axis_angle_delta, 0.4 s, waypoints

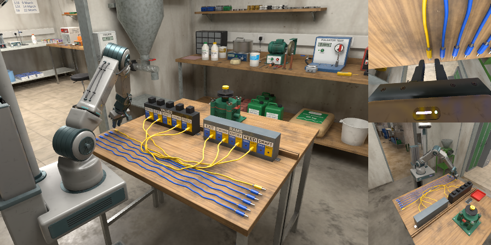R 435 434 48, -6 49 -87, -99 -12 1, 23. Base. Camera -186 -860 664, 61 68 -41, 73 -68 -4

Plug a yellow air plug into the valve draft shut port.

position: 0.0 0.0 -3.2; rotation: 0.19 0.69 -0.70 0.6
base: 0.0 0.0 0.0
